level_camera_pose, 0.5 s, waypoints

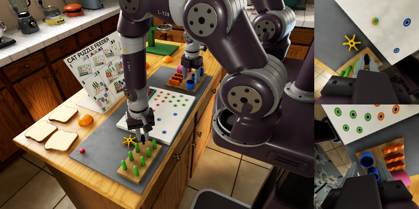R 141 558 886, 1 100 -1, -79 1 61, 57. L -88 577 516, -1 100 0, 98 1 19, 16. Base. Camera 640, -4 63 77, 100 6 0
R535639472501600499421501561057 L478644379499600500598501519016 B500500500

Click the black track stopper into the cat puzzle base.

L473632396499600500598501519000
